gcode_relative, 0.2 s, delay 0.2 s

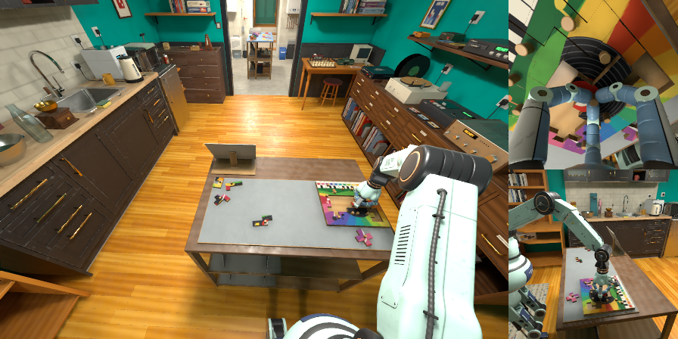R 526 -291 842, -3 0 -100, -99 -16 3, 7, tips 0 -10 132, 11 6 131, -10 5 132. Base. Camera 50 212 1563, 70 2 -72, 3 -100 0

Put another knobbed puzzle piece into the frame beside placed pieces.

G91 G1 X0.0 Y-1.0 Z-3.9 A0.0 B0.0 C0.0 S0.0
